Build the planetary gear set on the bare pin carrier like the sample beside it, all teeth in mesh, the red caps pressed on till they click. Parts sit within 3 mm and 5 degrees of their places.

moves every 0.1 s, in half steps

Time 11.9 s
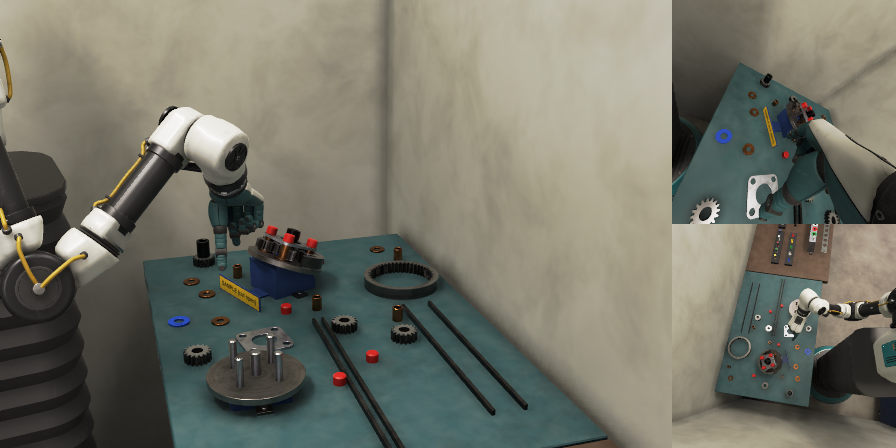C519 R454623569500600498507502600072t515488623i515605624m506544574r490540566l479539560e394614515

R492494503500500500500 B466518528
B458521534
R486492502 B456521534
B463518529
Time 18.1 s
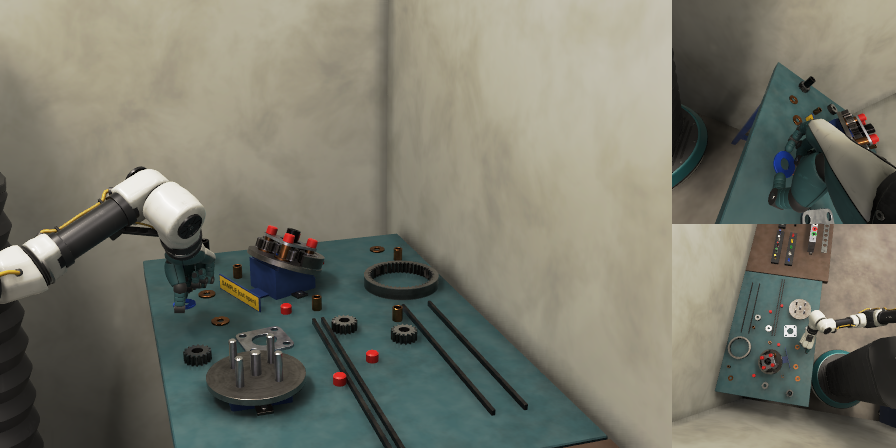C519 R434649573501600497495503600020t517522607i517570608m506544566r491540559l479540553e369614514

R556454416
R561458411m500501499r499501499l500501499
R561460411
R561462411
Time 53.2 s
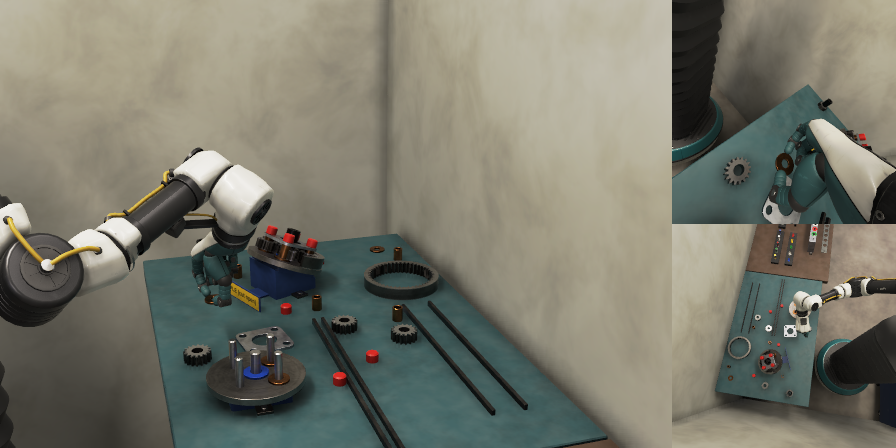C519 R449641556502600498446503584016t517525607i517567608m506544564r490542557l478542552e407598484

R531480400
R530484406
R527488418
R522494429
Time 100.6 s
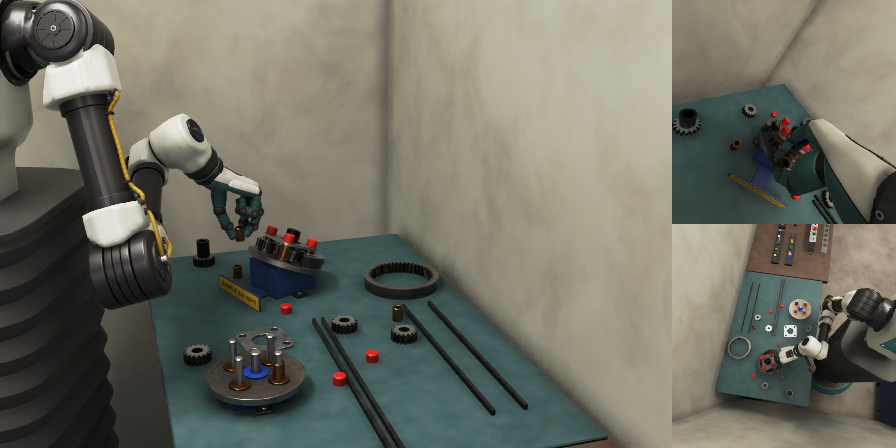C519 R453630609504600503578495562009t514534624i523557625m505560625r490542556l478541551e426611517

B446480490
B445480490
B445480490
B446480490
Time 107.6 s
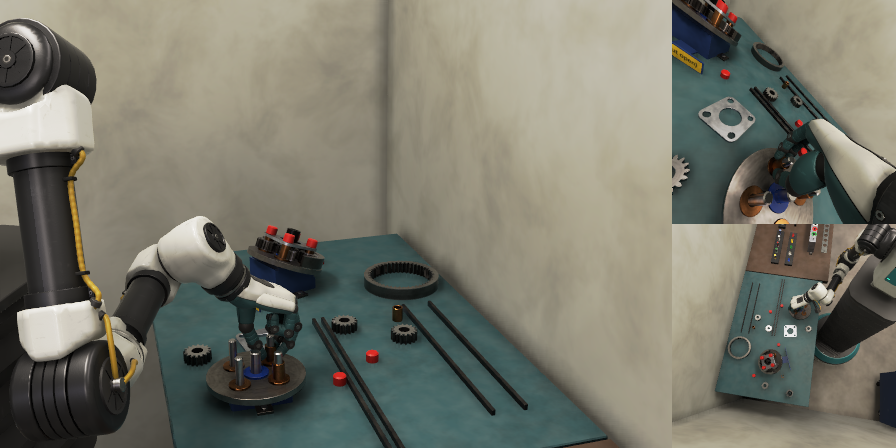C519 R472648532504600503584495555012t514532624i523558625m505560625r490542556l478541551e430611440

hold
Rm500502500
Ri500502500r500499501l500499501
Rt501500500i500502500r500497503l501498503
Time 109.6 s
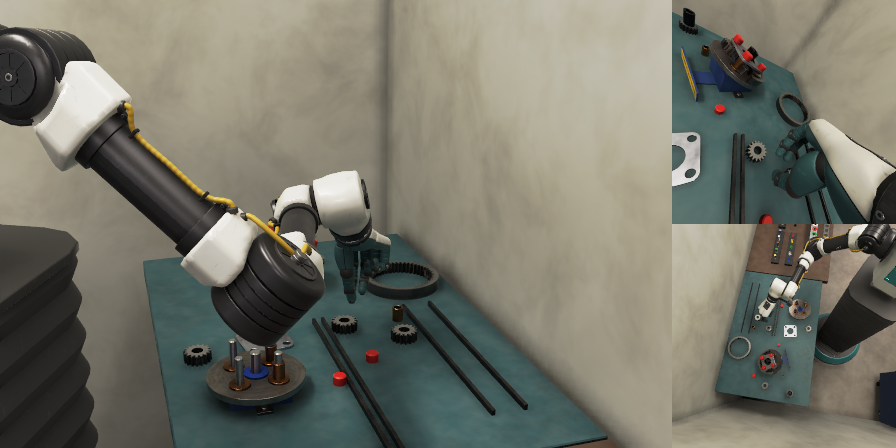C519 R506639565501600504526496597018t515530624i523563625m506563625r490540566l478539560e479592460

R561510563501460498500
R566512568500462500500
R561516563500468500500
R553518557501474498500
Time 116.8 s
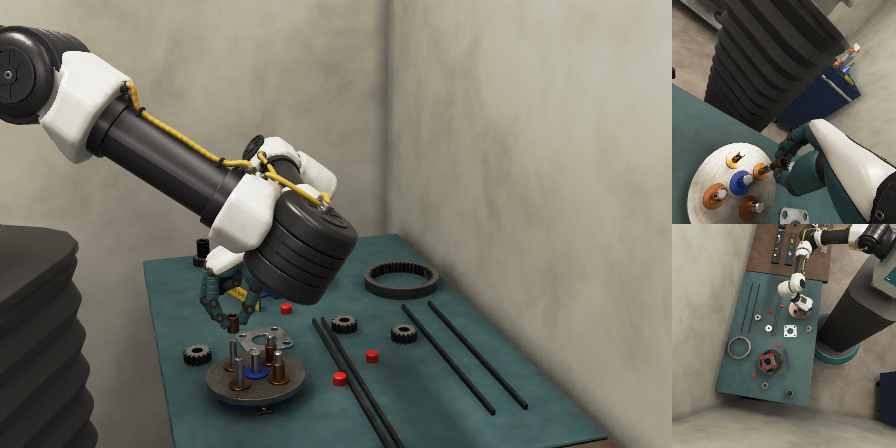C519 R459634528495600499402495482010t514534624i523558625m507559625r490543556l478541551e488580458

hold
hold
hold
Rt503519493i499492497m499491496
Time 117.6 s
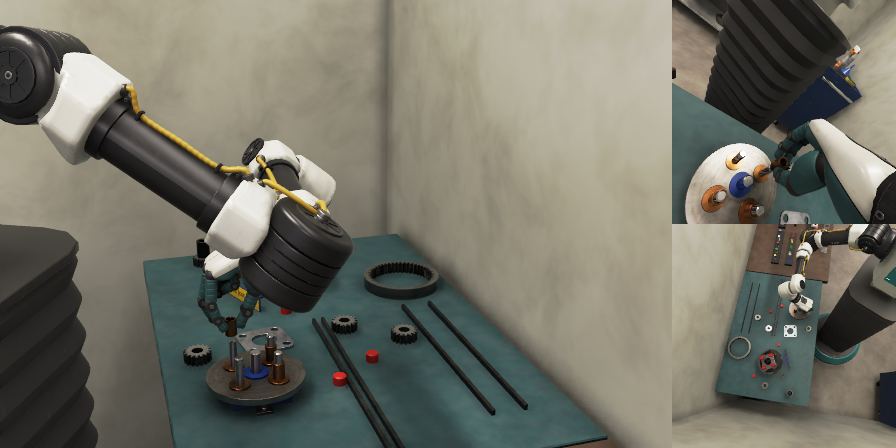C519 R459635528494600499402494482009t514534624i524559625m506559625r490543556l478541551e487581458

hold
hold
R497502501501500498500
R497506501
R497510501499498497500
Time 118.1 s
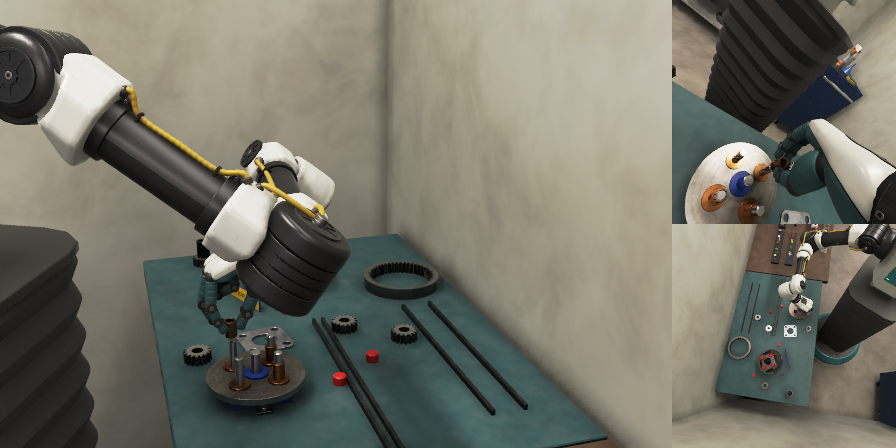C519 R459636528495600499402495481009t514534624i524559625m506559625r490543556l478541551e486582458

R497510501
R499512502
R499510502
hold
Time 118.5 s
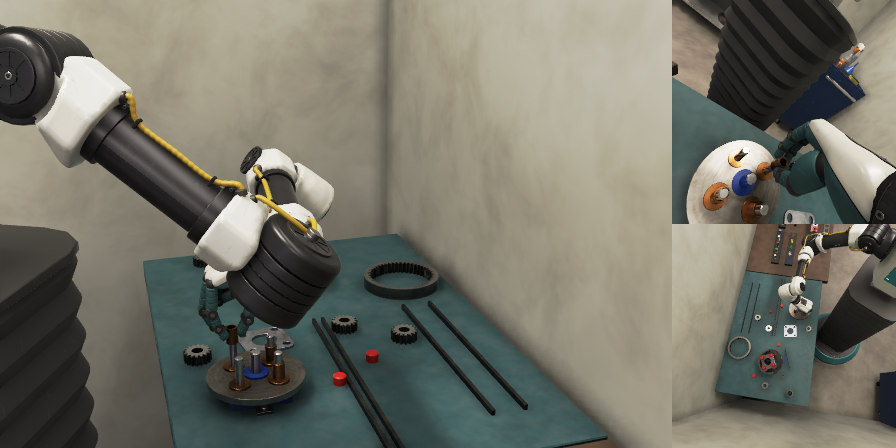C519 R459638528496600499402495481009t514534624i524559625m506559625r490543556l478541551e483586459

R497500501
hold
hold
R497510501
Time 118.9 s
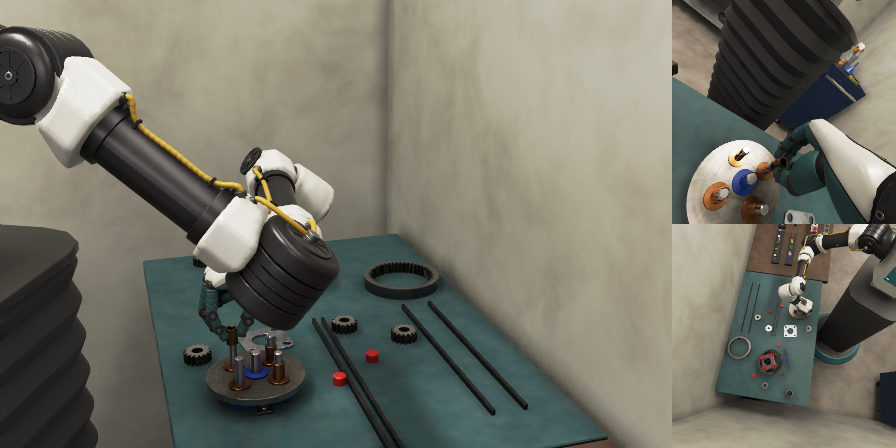C519 R459638528496600499402496481009t514534624i524559625m506559625r490543556l478541551e483587459

R497524501
R497536501
R497536501
R497530501
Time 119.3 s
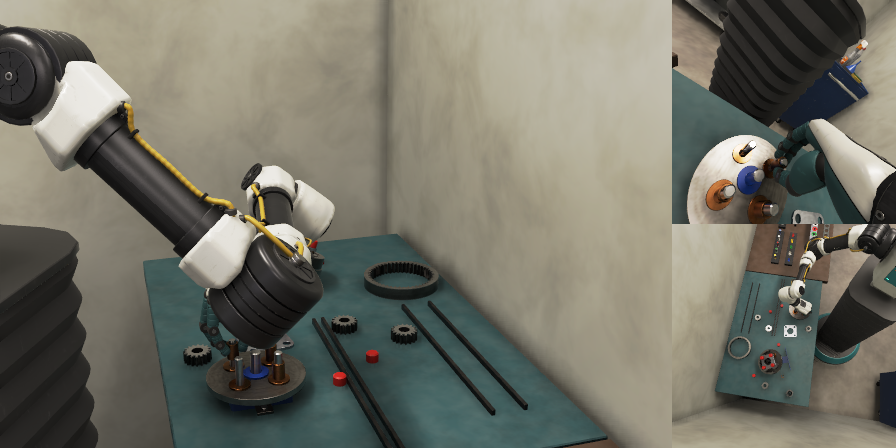C519 R459645528495600499402495481009t514534624i524559625m506558625r490543556l478541551e478592459

R497522501
R497512501
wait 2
Rt502514496i499493498m500493497
Rt501505499i499498499m500498499
Rt500499500i500501500m500501500
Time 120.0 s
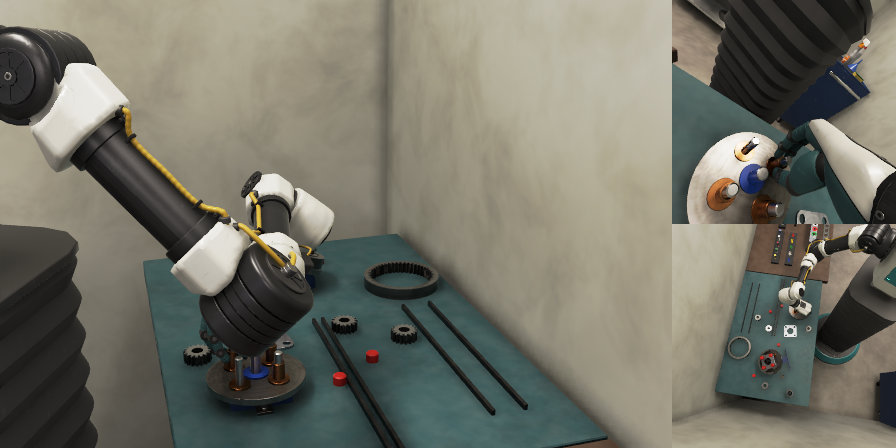C519 R459648528496600499402495481011t515533624i524559625m507559625r490543556l478541551e476595459

Rt500497500i500503500m500503500
Ri500503500m500503500
hold
R497494501m500502500r500499501l500500501
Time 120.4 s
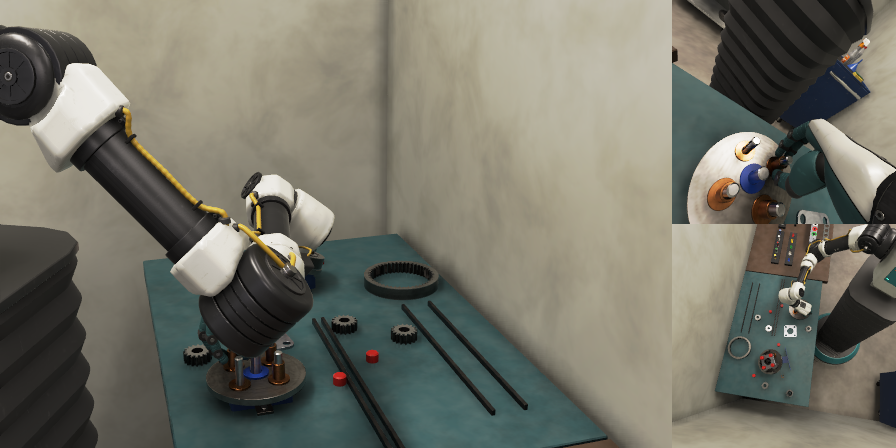C519 R459648528496600499402495481017t515531624i524562625m507562625r490543556l478541551e475595459

R497482501m500502500r500498504l500499503
R497468501i500501500l501497504
R497456501r500498504l501498505
R497448501r500498503
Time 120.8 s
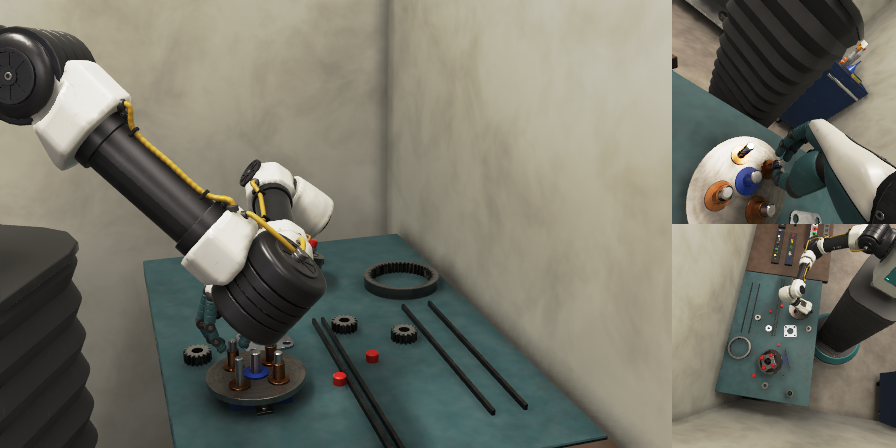C519 R459642528496600499402496481018t515531624i524563625m507564625r490540561l479539555e479591459

R497450501t500499500r500498503l500500503
R497458501r500500502l500500503
R497472501r500500502
Rr500500502
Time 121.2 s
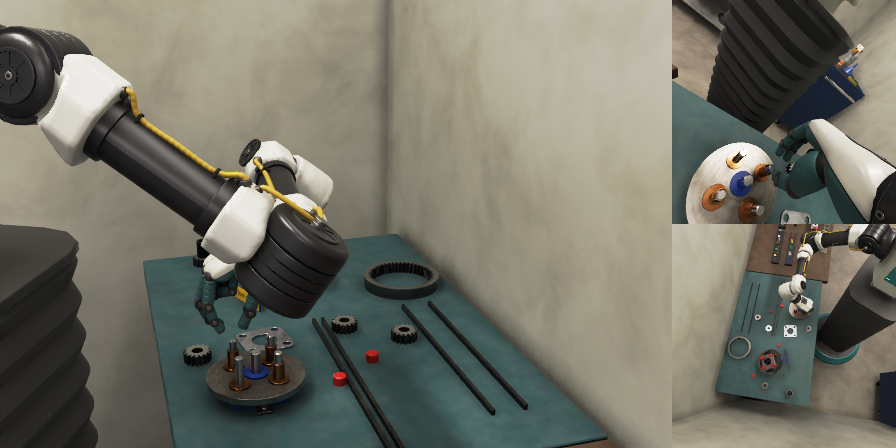C519 R459635528496600499402496481019t514530624i524563625m507564625r490539564l478539559e486583459

Rr500500502
hold
Rr500501501
Rr500501501 B502500503
B508501513
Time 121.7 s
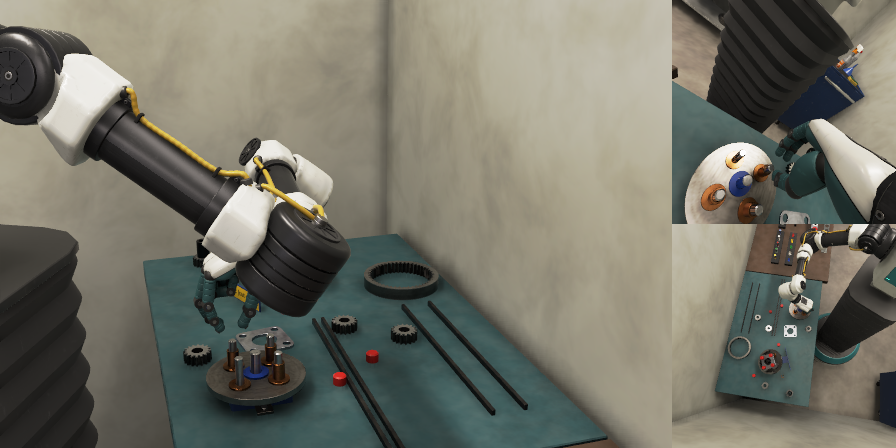C519 R459635529496600499402496480019t515530624i524563625m507564625r490540566l478539559e486583459

B518503526
B528504540
B536505551
B541507561
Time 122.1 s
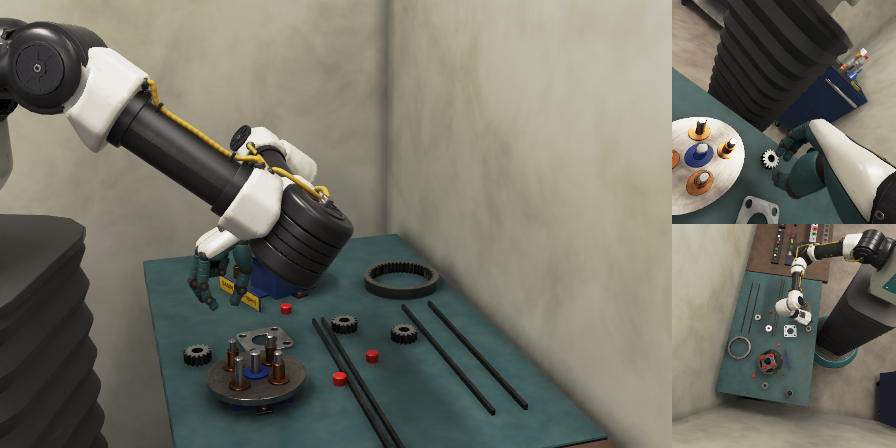C519 R452635552496600498405495468019t515530624i524563625m507564625r490540566l478539559e487584482

B546508567
B548509572
B548509571
B546509569
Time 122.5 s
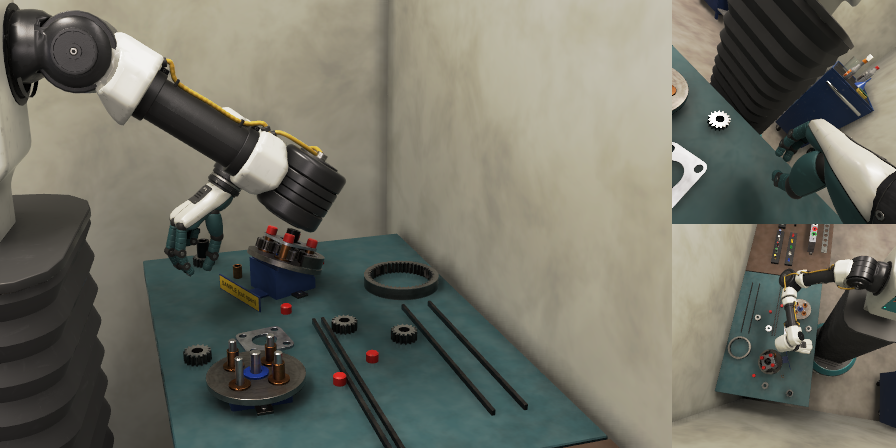C519 R435635587496600497414495449019t515530624i524563625m507564625r490540566l478539559e485583525

B543508564
B538507556
B531505545
B523503534
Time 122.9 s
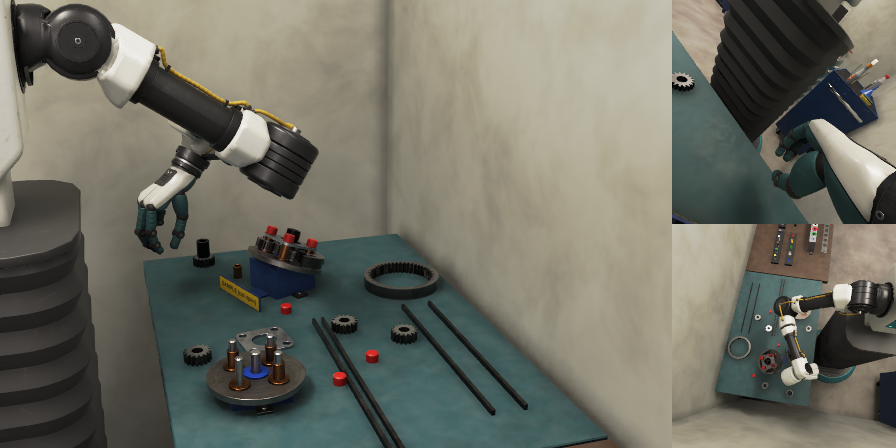C519 R418635611497600496423495436019t514530624i524563625m507564625r490540566l478539559e476583560

B513501520
hold
hold
hold
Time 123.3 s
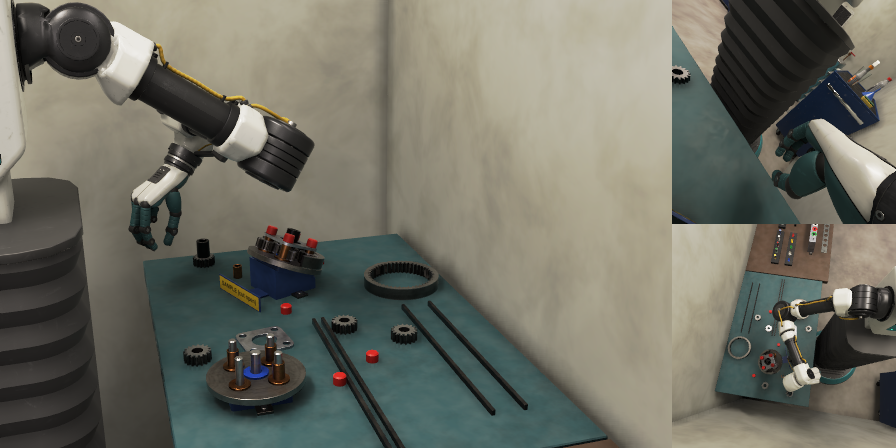C519 R416635613497600497425496435019t515530624i524563625m507564625r490540566l478539559e474582567

hold
hold
hold
hold
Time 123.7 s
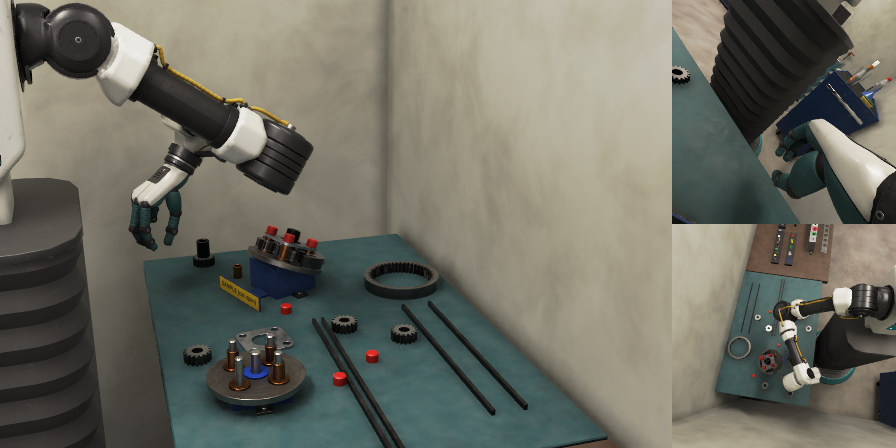C519 R415635614497600497424495435019t515530624i524563625m507564625r490540566l478539559e473583567

hold
hold
R514502509t500499500i500502500m500502500
R531506519
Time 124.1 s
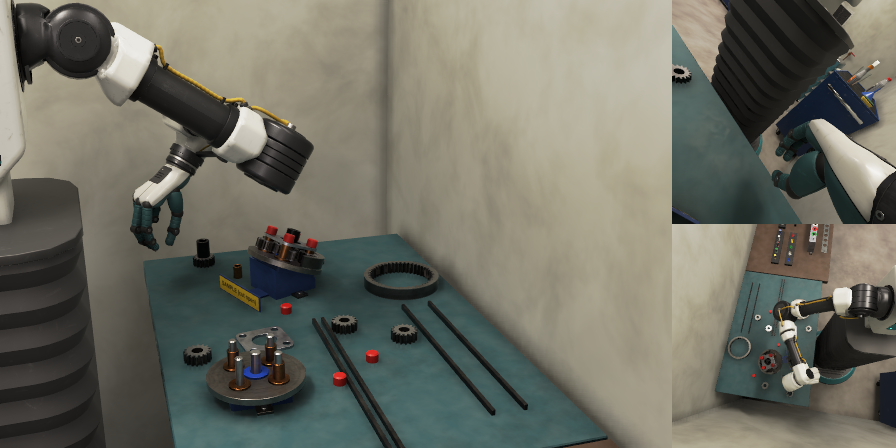C519 R417636615497600497424495435020t514529624i524564625m507565625r490540566l478539559e473583567

R550510530
R562514537
R576518546
R583520549
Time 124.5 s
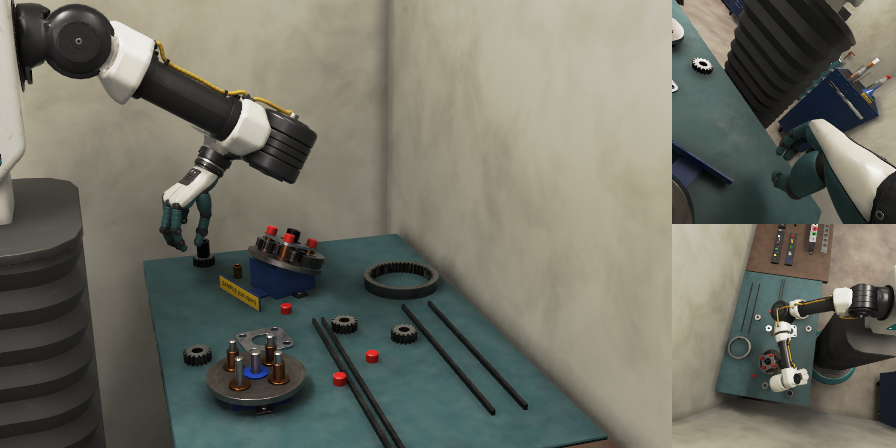C519 R430639622497600496424495435022t514529624i524565625m507566625r490540566l478539559e475579569

R581520549
R575522543
R564522538
R552524531
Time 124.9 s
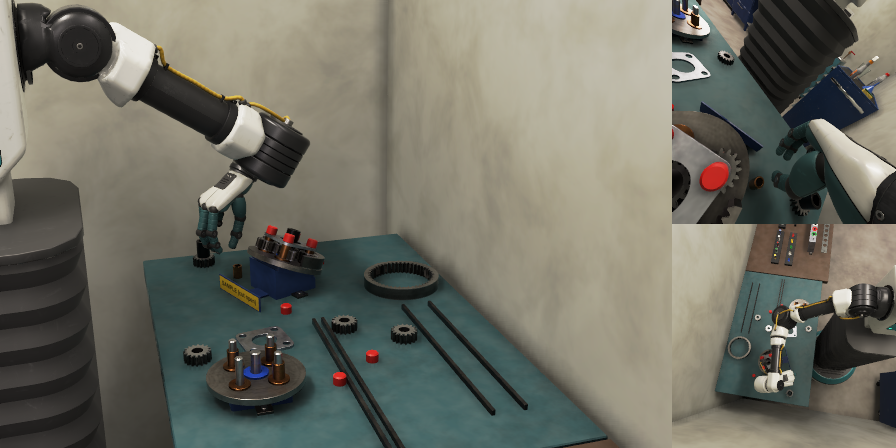C519 R444644630496600496424495435022t514529624i524565625m507566625r490540566l478539559e471582574

R536526521
R521526512
R509516504
hold
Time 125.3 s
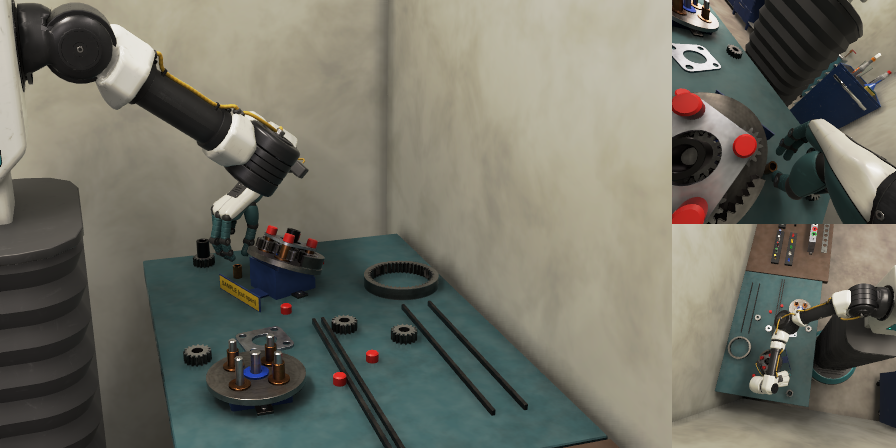C519 R449648633497600496424495435022t514529624i524565625m507566625r490540566l478539559e467586576

hold
R498496499
hold
R498504499500498500500
R497520497502492501500
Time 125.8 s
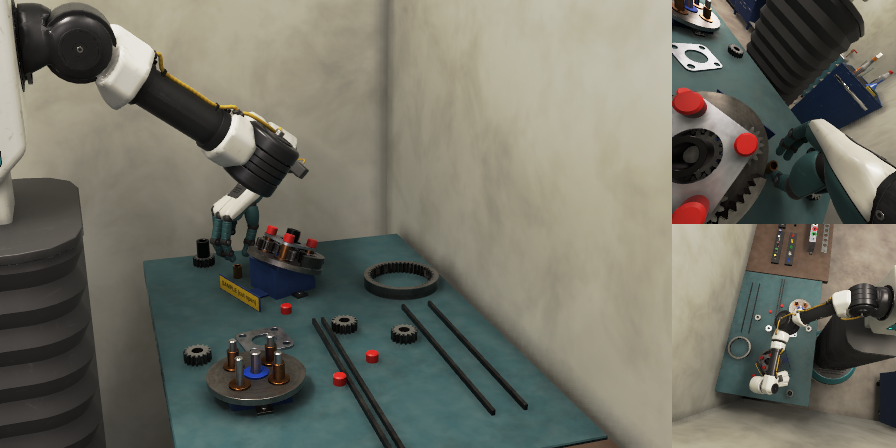C519 R449649633497600497425495434022t514529624i524565625m507566625r490540566l478539559e467586576

R497532497
R499534497500494500500
R498526499
R498520499
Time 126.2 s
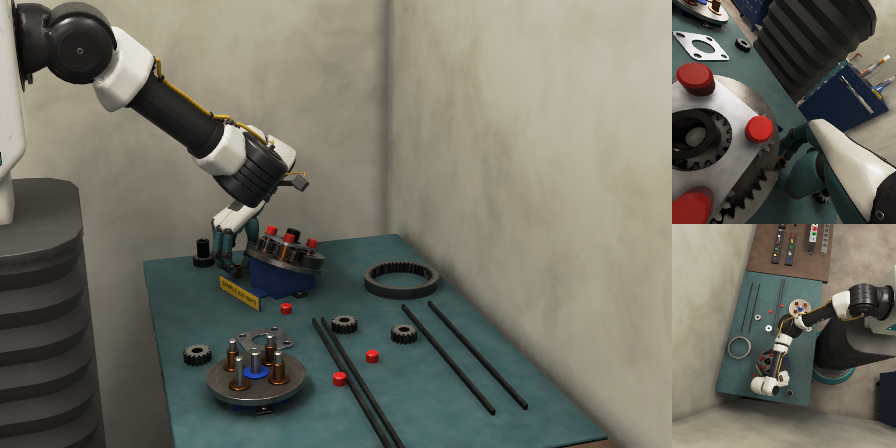C519 R449656633496600497428495431022t514529624i524565625m507566625r490540566l478539559e462591577

R498512499
hold
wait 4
R499496497
hold
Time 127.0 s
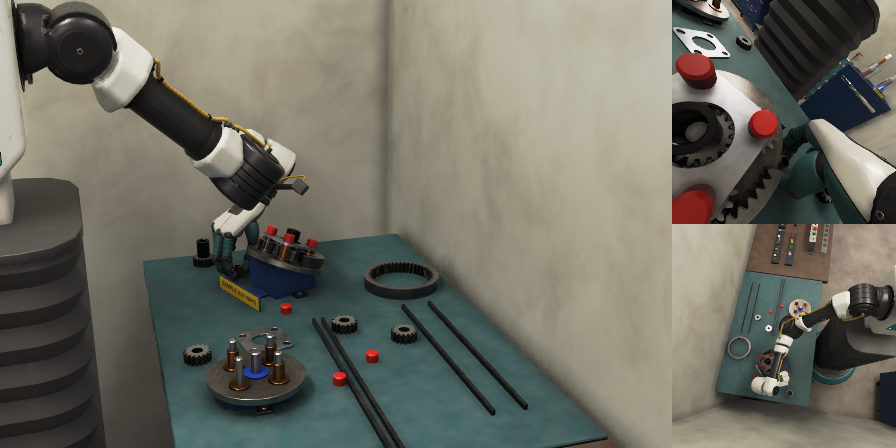C519 R449657633497600497428495431022t514529624i524565625m507566625r490540566l478539559e461592577

hold
hold
Rt501504500i500497500m500495500
R498496499
Rt501504500i500497500m500495500
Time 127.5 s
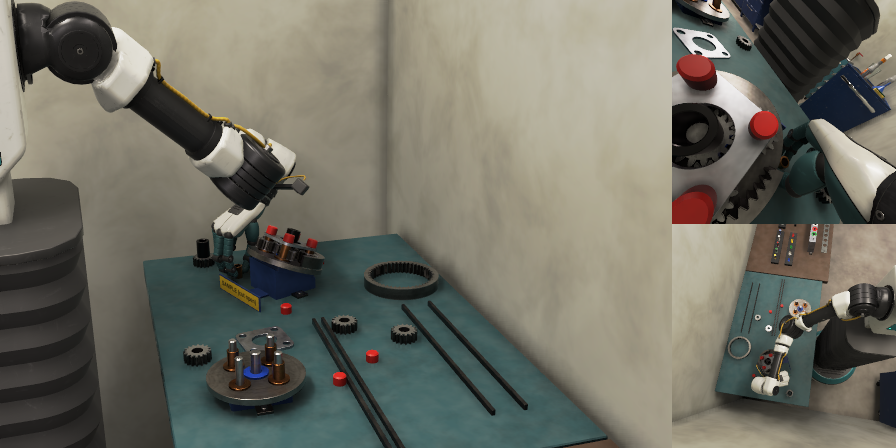C519 R449657632497600497428495431015t515532624i524563625m507562625r490540566l478539559e461592577

Rt500503500i500496500m500495500
Rt500499500m500499500
Ri500496500
Ri500496500
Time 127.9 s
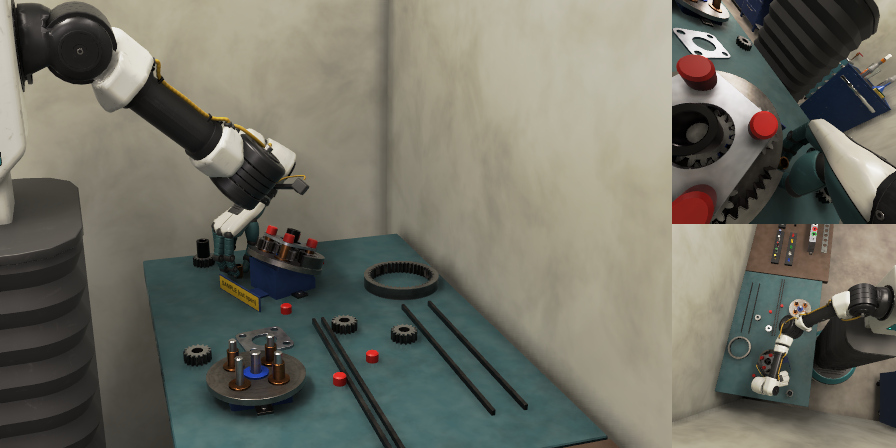C519 R449657633497600497428495431014t515531624i524559625m507561626r490540566l478539559e461592577

Ri500496500
Rt500504499i499500500m500498499
Rt501510498i499498499m499495498r500500498l501500498
Rr500500497
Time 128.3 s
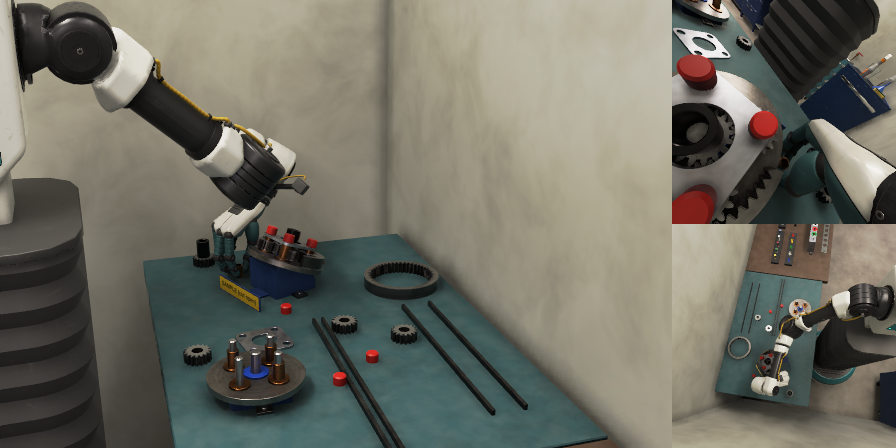C519 R449657633497600497428495431012t515532624i524559625m506559625r490540565l479539558e461592577

Rt501509497i499496498r500500497l501501497
R497490497t501510497i499495498m500495498r500500497
R497476497t501512496i499494497m500494497r500500497l501500498
R493460497500502500500i499494498r500500497l500500498
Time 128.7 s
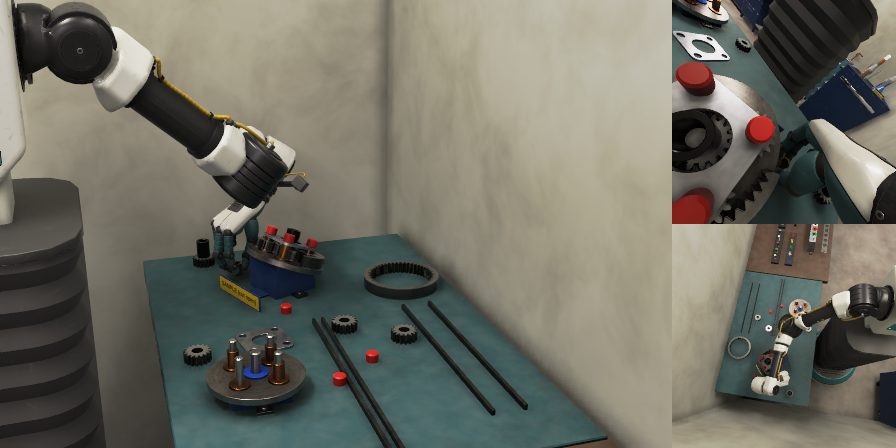C519 R449654632497600497427495431010t515533624i524558625m506559625r490540561l479540555e462591577

R484448492500504500500r500500497l500500498
R463444485500506500500m500494498l500500498
R442444473500510500500r500501497l500501498
R424450465500514500500t501514496i499493498m500493498l500501498
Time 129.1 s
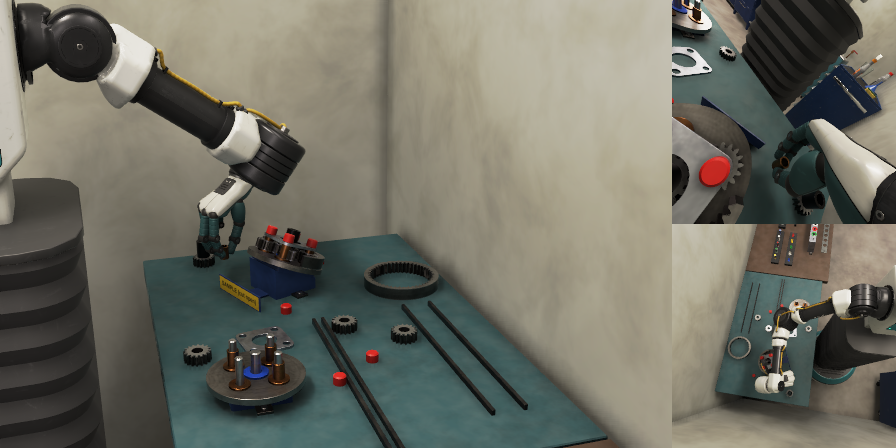C519 R441645629497600497424496435010t515533624i524558625m506559625r490541558l479540552e469585574

R413454460499518502500t501516495i499492497m500492497
R405460458499520502500t501517494i498491497m500491496r499501499l500501499
R403464457499524502500t501517494
R403466457499524502500r500501499
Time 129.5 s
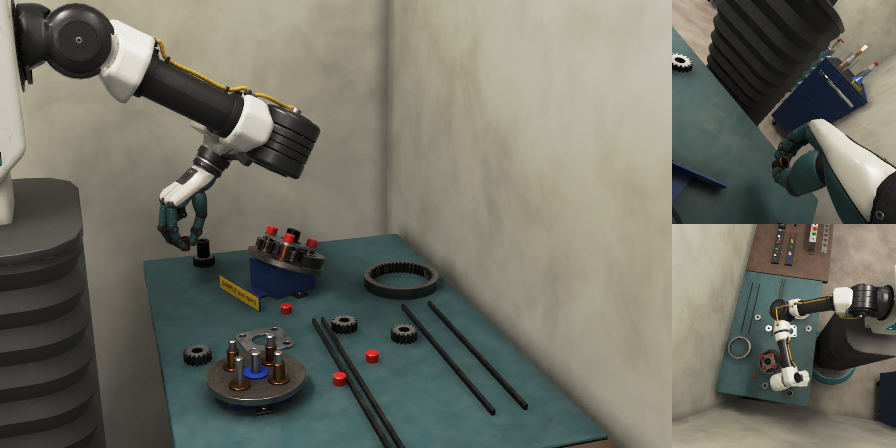C519 R424637621497600497416496446010t515534624i523558625m507559625r490541557l478541551e476577569

R408466460501520503500r500502499
R414468462502516501500
R425472467500512500500
R433478473499510502500t500511497i499494498m499494497
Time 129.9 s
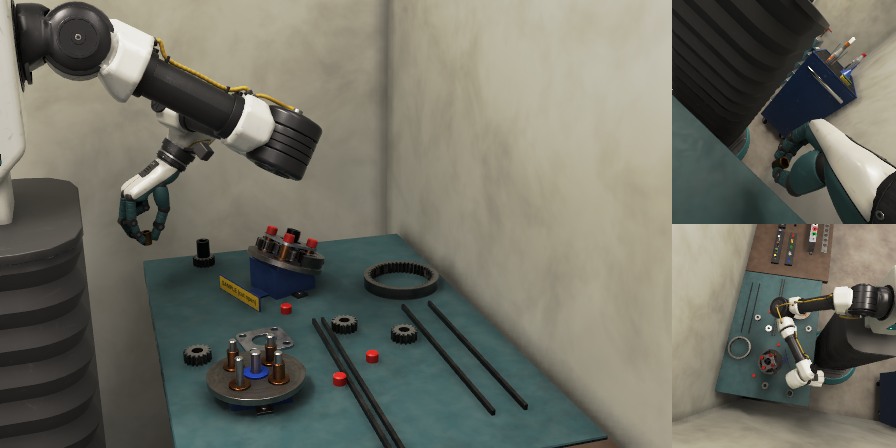C519 R408632614496600498411496455010t515534624i523558625m507559625r490543556l478542551e477577566

R444482478
R461486484
R479490493500502500500t500512496
hold
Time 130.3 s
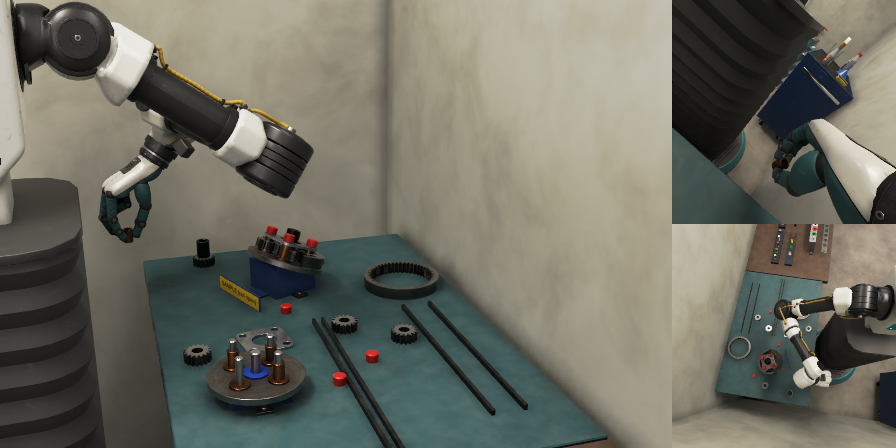C519 R402630612496600498410495457010t515533624i523558625m506559625r490543556l478542551e473584564

hold
hold
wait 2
R496500500
hold
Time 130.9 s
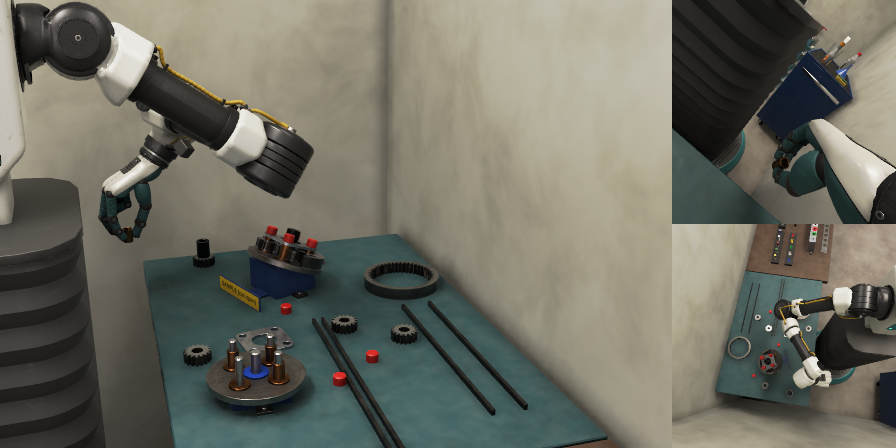C519 R402630612495600498410495457010t515533624i524558625m506559625r490543556l478542551e473584564

hold
R497498501
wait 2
B499500497
B496498490
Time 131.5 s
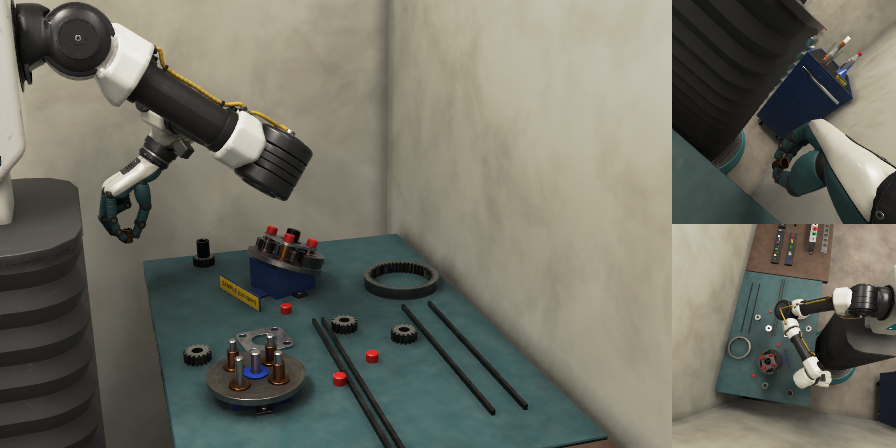C519 R402630612495600498410495457010t515533624i524558625m506559625r490543556l478542551e473584564

B491497479
R499498497 B485495466
B480494455
B476492446
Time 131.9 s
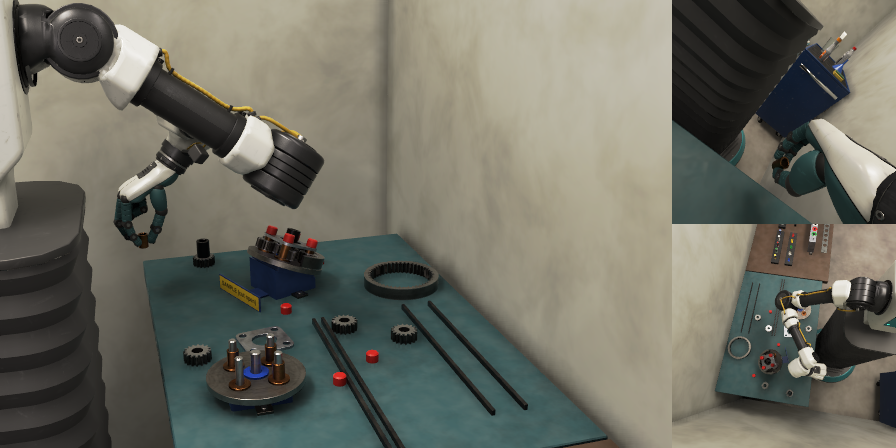C519 R412630604495600498406495466010t515533624i524558625m506559625r490543556l478542551e479584549

B473492438
B470491431
B468491425
B466490421
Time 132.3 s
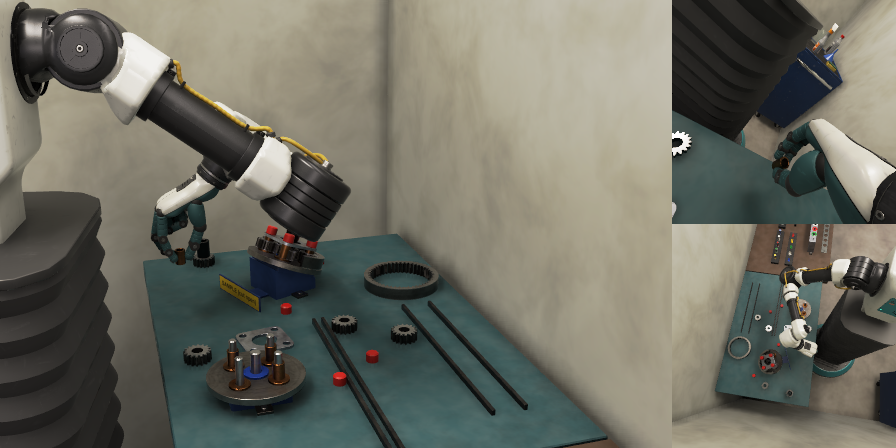C519 R433630582495600499401495485010t515533624i524558625m506559625r490543556l478542551e487585516

B465490419
B465490420
B466491422
B467491425
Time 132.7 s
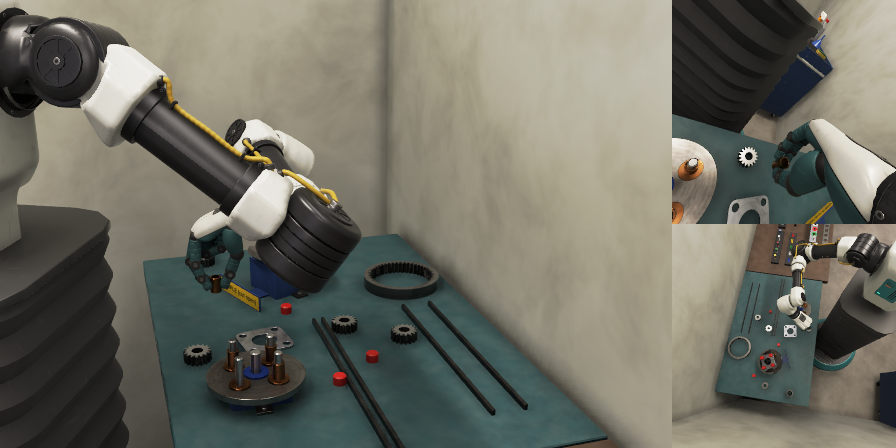C519 R452630551495600501401495509010t515533624i524558625m506559625r490543556l478542551e488585474

B471491432
B473492438
B477493446
B481494456
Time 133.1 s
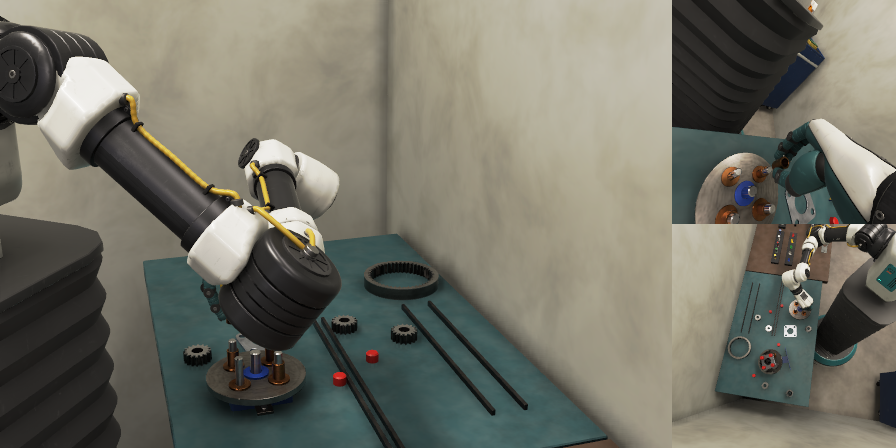C519 R460630524495600502404495527010t515533624i524558625m506559625r490543556l478542551e482585442

B486495466
B491497478
B496499490
hold
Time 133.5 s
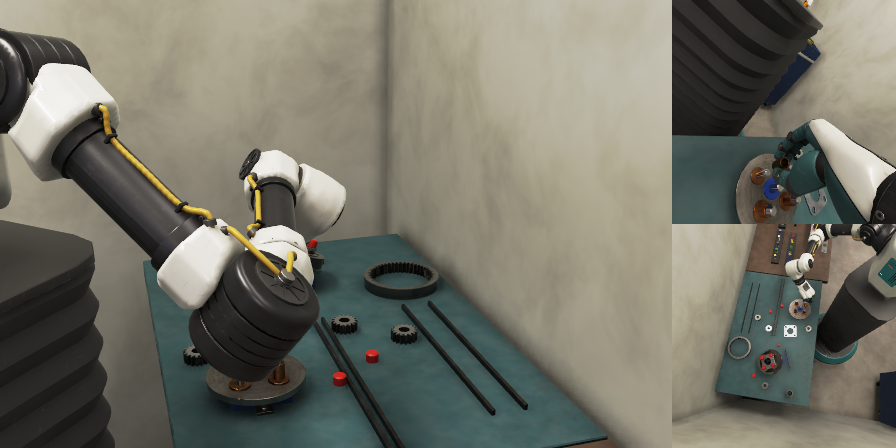C519 R462630513495600502406495534010t515533624i524558625m506559625r490543556l478542551e478585430

hold
hold
hold
hold
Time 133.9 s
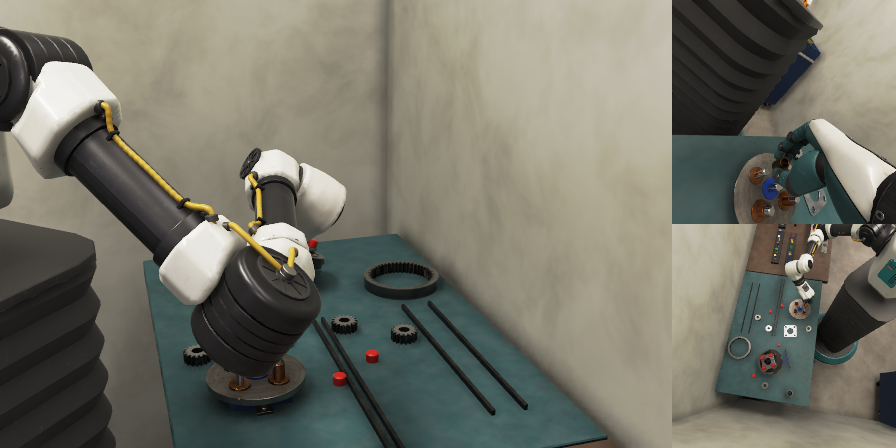C519 R462630514495600502406495534010t515533624i524558625m506559625r490543556l478542551e479585430

R498512499
R500524500
R500532500
R499526502
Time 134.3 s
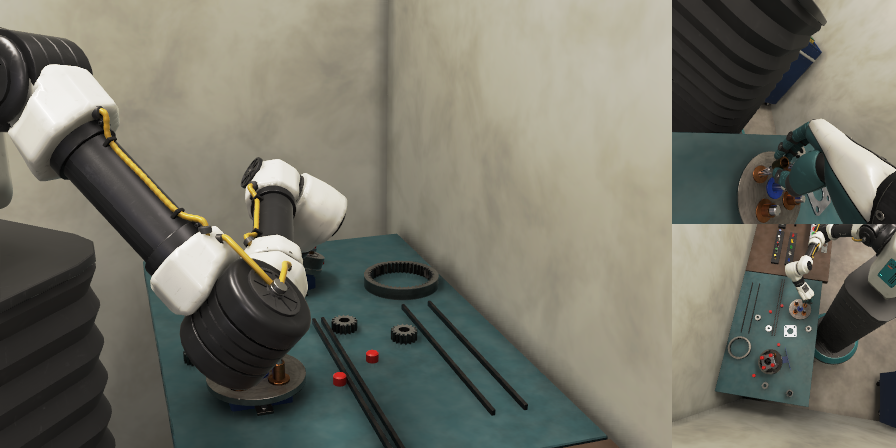C519 R463634514495600502406495534010t515533624i524558625m506559625r490543556l478542551e475588430

R499516502
Rt499511497
hold
hold
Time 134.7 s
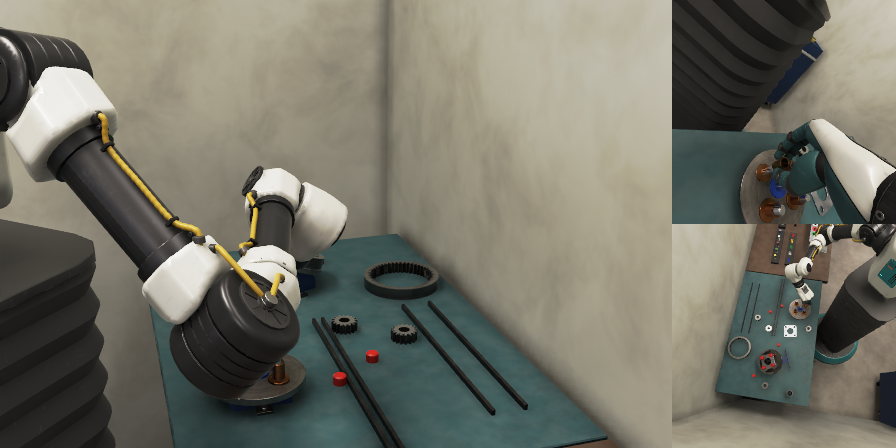C519 R463636514495600502406495534010t514533624i523557625m506559625r490543556l478542551e473591431

hold
hold
R499496502
hold
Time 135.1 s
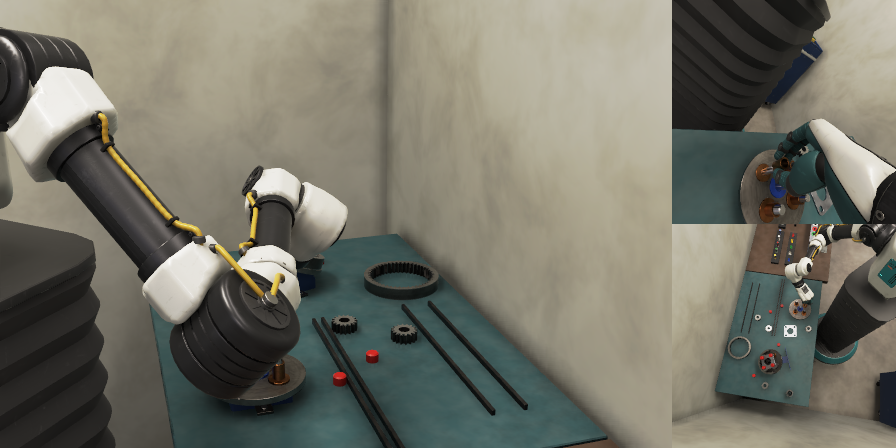C519 R463636514495600502406495534010t514533624i523557625m506559625r490543556l478542551e474591431

Rt501512496
R499498502
hold
hold
